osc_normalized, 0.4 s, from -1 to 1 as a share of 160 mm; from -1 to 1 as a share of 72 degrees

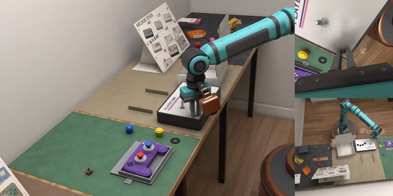R 380 526 921, 0 0 -100, -51 -86 0, 14. Base. Camera -332 1479 1680, 62 -61 -49, -73 -68 -8

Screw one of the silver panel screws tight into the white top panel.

[-0.001, -0.004, 0.001, 0.003, 0.002, 0.652, 0.75, 0.000, 0.000, 0.000]
